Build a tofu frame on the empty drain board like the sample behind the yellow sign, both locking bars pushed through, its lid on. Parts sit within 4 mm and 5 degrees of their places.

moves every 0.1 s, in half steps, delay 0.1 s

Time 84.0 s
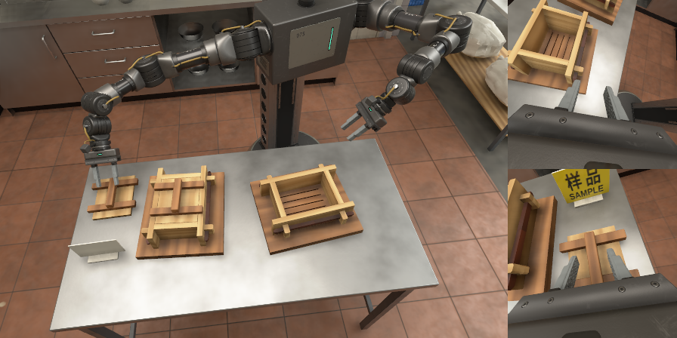C553 R362746413510569429401500486052e397692509 L576716445432571483476499597044e665661505

R503526488
R504536484
R504538484e510520481
R503534486e510520485
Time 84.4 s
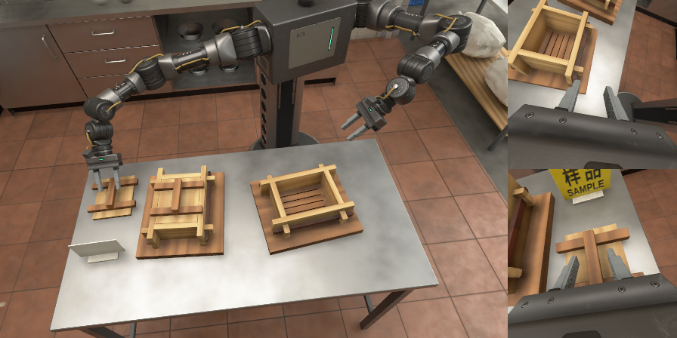C553 R363753410510569429401500486052e398695506 L576716445432571483476499597044e665661505

R503526490e507514489
R502514496e505506494
Re504500500
hold
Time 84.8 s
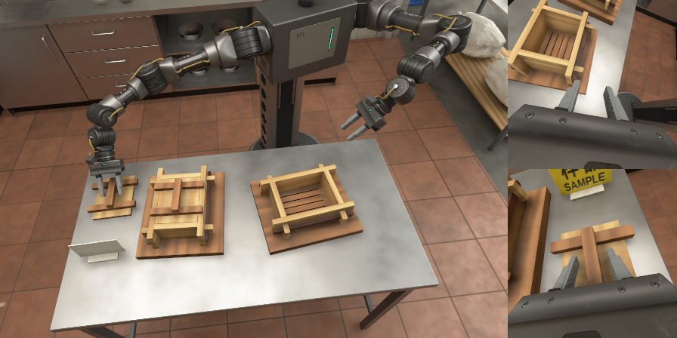C553 R363756409510569429401500486052e399696504 L576716445432571483476499597044e665661505

R500500500500500500460
R500500500500500500460
R500498500500500500460
R500498500500500500466
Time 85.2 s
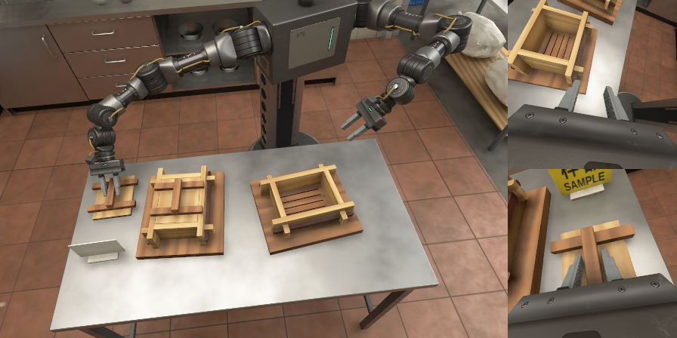C553 R363756409510569429401500486023e399696504 L576716445432571483476499597044e665661505

hold
hold
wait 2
R504474500
R510448499
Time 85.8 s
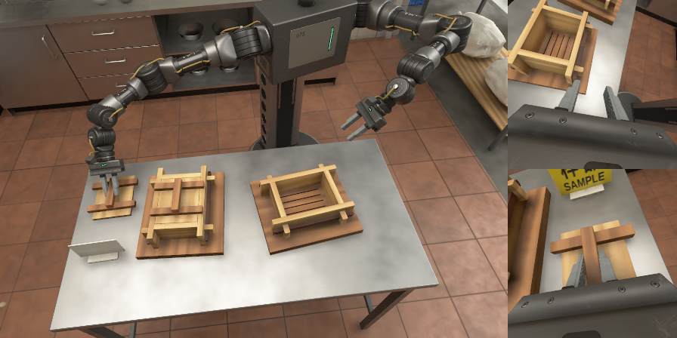C553 R363755409510570429401500487024e399696504 L576716445432571483476499597044e665661505

R526420497498494500500
R544404499498488500500
R559394496500484500500e497474512
R567394495500482500500e496476500
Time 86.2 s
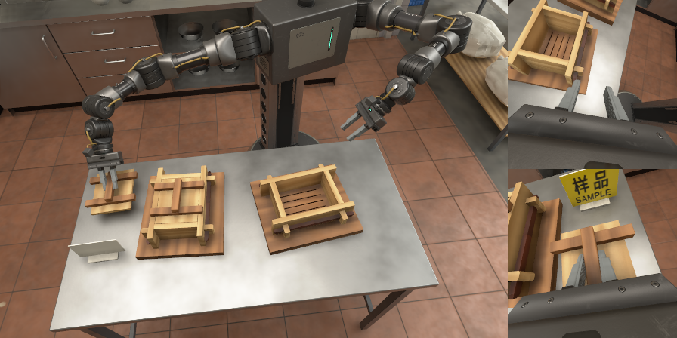C553 R371738409514569430402500480024e397690508 L576716445432571483476499597044e665661505

R575400494498480500500e496474500
R581408495498478500500e496464504
R595422492500474500500e498460500
R611440492500470500500e496460500
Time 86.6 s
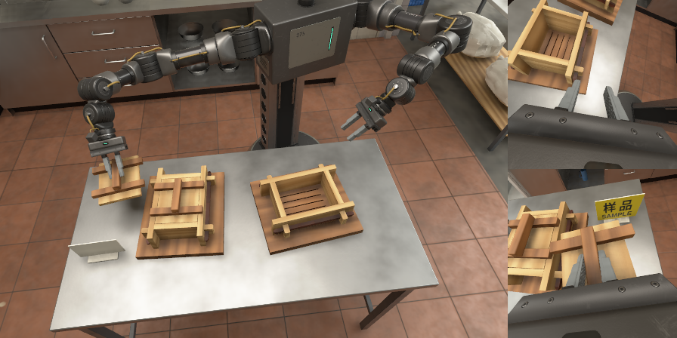C553 R384721408523569431405500468024e397684508 L576716445432571484476499597044e665661505

R622466491500468500500e500472500
R625482493500466498500
R627492493500466498500
R625496493500466498500
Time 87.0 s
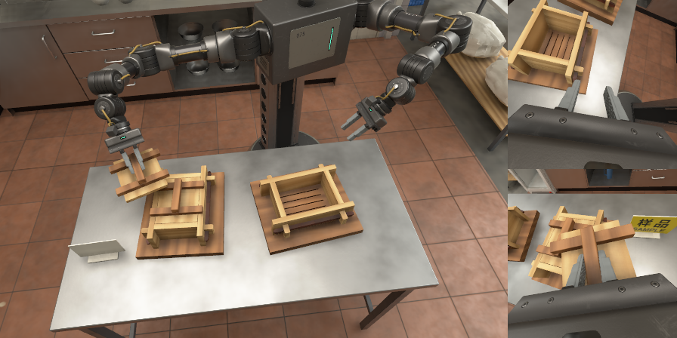C553 R408715406537570438414500448024e397680506 L576716445432571483476499597044e665661505

R629498494498464500500
R629498494498466500500
R627498493500466500500
R627498495500466498500
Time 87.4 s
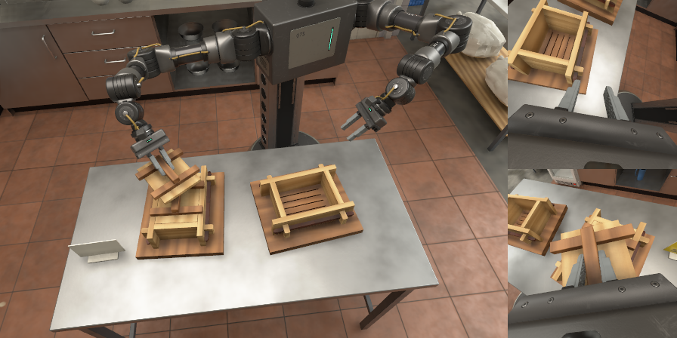C553 R434715404550569448429499430024e398679500 L576716445432571483476499597044e665661505

R627498495500466498500
R625498495500466500500
R625496495500466500500
R623496495500466500500
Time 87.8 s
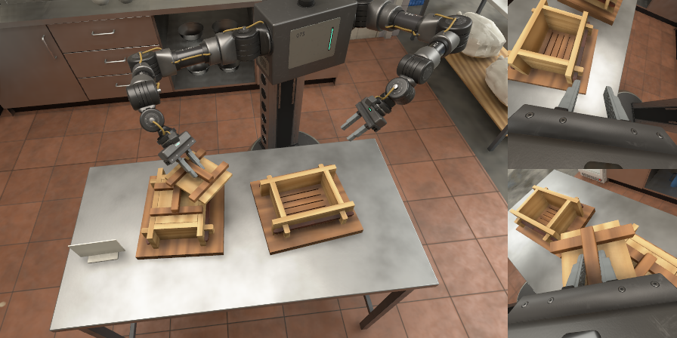C553 R459715403561570462447500415024e403677488 L576716445432571483476499597044e665661505

R623496495500466498500
R623498495500466500500
R621498497500468500500e548486427
R621498495498468500500e554482425
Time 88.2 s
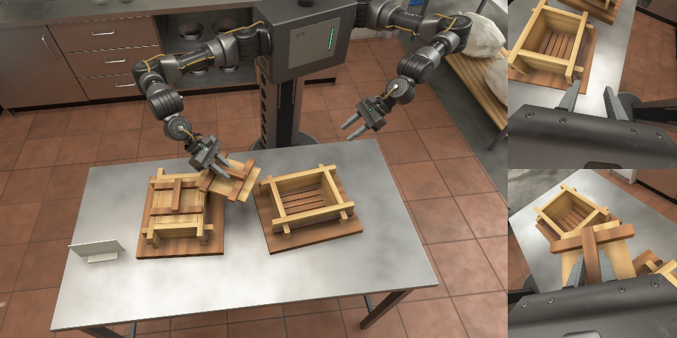C553 R484715402568570478468500405024e412675472 L576716445432571483476499597044e665661505

R621496495498466500500e563480422
R621498497500466500500
R619502497500468500500
R619506497500468498500
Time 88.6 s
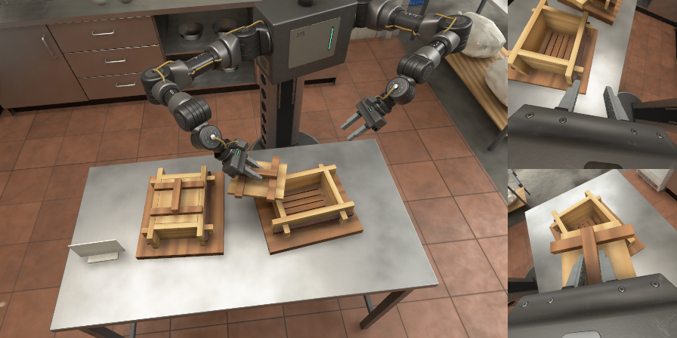C553 R508715401571570494492500400024e426672456 L576716445432571483476499597044e665660505

R617516496500468500500
R615524496500468500500
R607536495500470500500
R593542496500476500500
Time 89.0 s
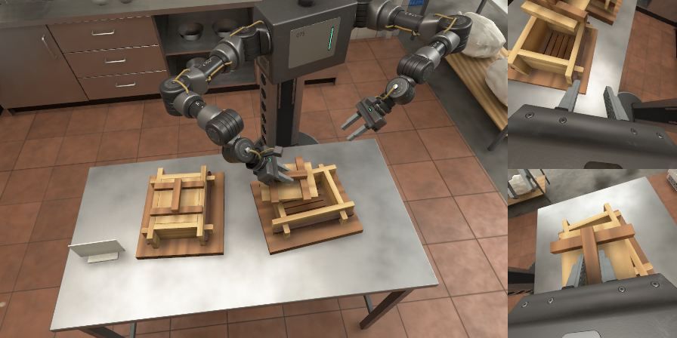C553 R532719400571570511514500401024e447671442 L576716445432571483476499597044e665660505

R559544498498484500500
R526540501
R504524500
R498506502
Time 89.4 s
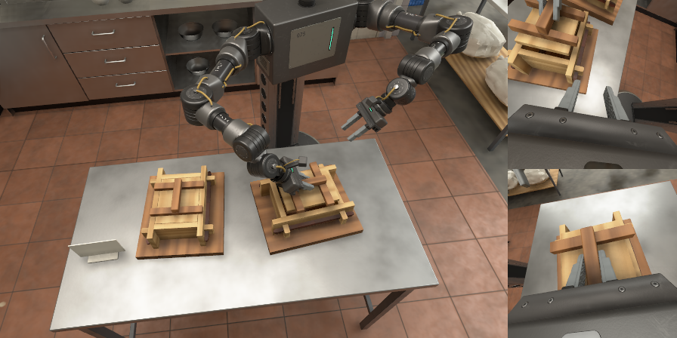C553 R543728399570570517524500403024e455674438 L577716445432571483476499597044e665660505

hold
hold
R500498500
R498500500
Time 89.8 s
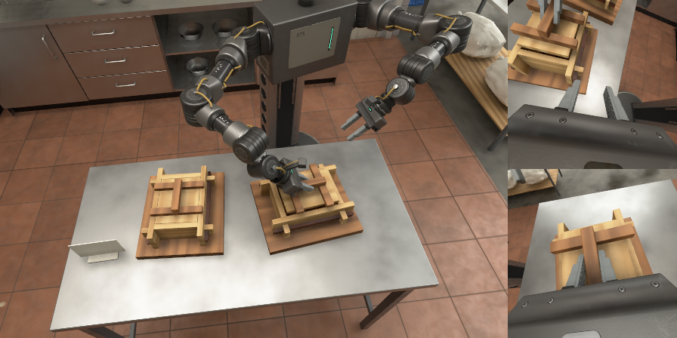C553 R543728399570570517524500403024e455674439 L577716445432571483476499597044e665660505

R496506500
R498510500502500500500
R498510500
R500510500
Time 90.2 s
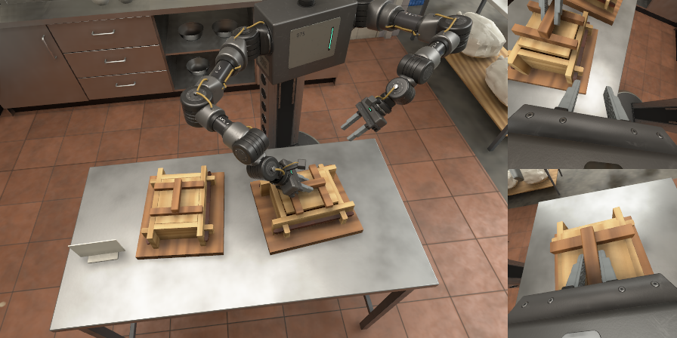C553 R542730399570570518524501403024e455675438 L576716445432571483476499597044e665660505

R500512500
R500512502
R500512502
R500510502
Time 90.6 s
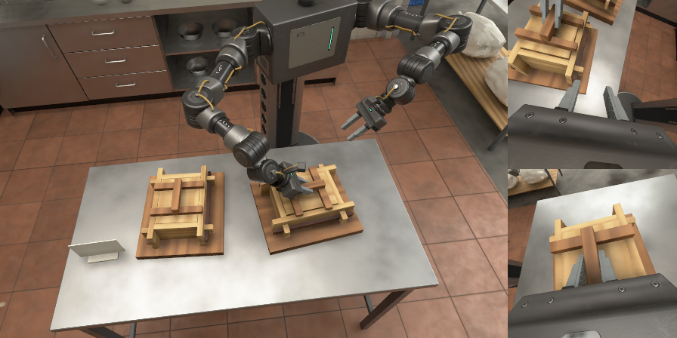C553 R542733399569570518524501403024e455677438 L576716445432571483476499597044e665660505

hold
R500500502500500500500
hold
R500500500
R500502500500500500520
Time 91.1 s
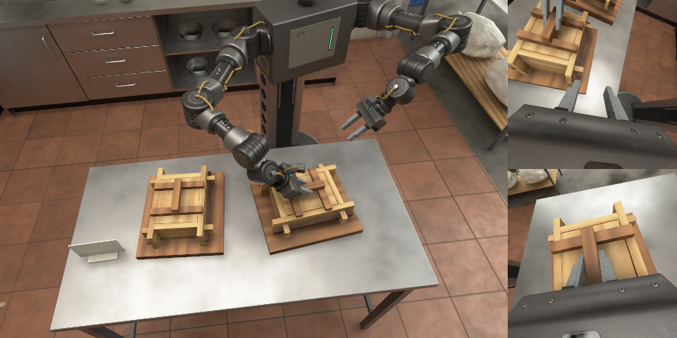C553 R542734399570569517524500403024e455677438 L576716445432571483476499597044e665660505

hold
hold
hold
R498496500
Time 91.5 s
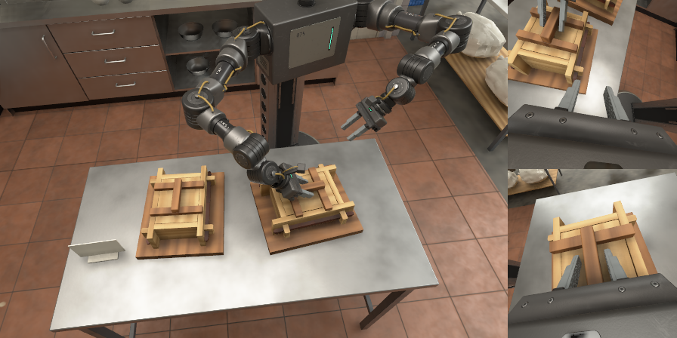C553 R542734399570570517524500403044e455677438 L576716445432571483476499597044e665661505

R494480499
R490460501
R485438508
R480424520500500500516
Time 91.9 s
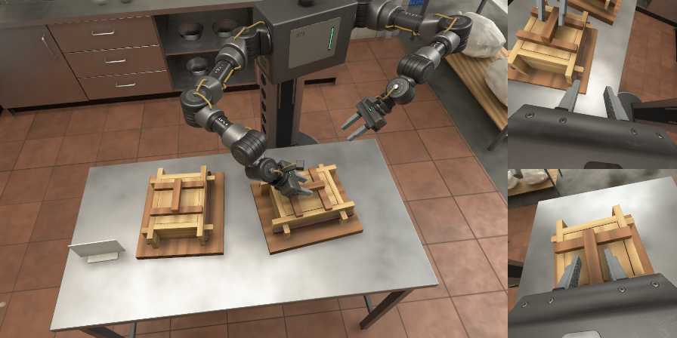C553 R540727400570570517524500403044e453674439 L577716445432571483476499597044e665661505

R478416538
R476418554500500500526
R478424558e453468529
R482432554
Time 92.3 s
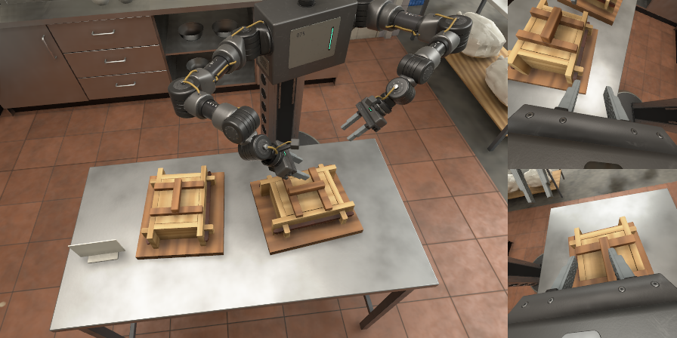C553 R535709410570570517523500403070e444668444 L576716445432571483476499597044e665661505

R488450541502498500500
R493466527
R495482513
hold
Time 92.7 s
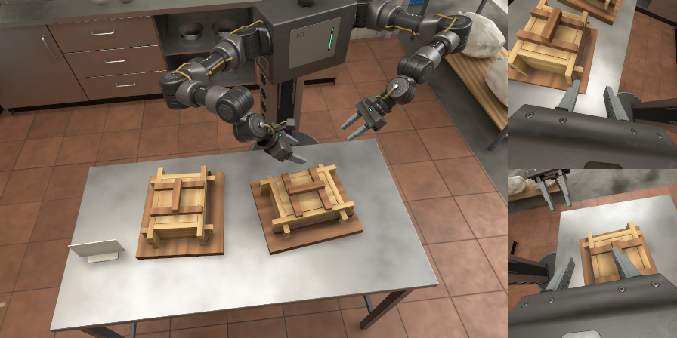C553 R534703415570570517524500403070e440665447 L577716445432571483476499597044e665661505

hold
hold
hold
hold
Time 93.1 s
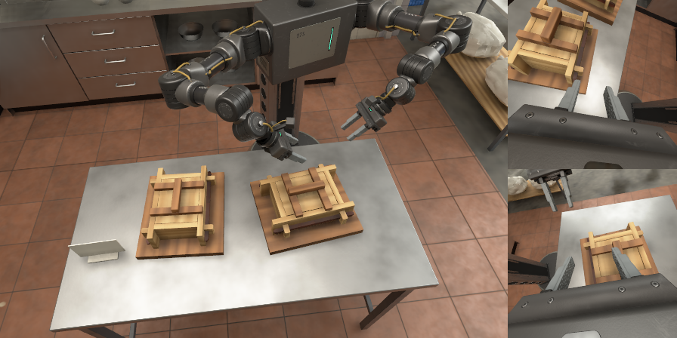C553 R533703415570569518524500403070e440664447 L577716445432571483476499597044e665661505

hold
hold
hold
hold
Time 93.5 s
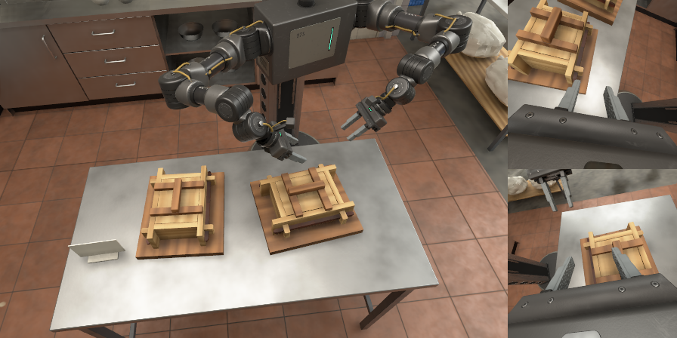C553 R533703415570569518524500403070e440664447 L576716445432571483476499597044e665661505

done
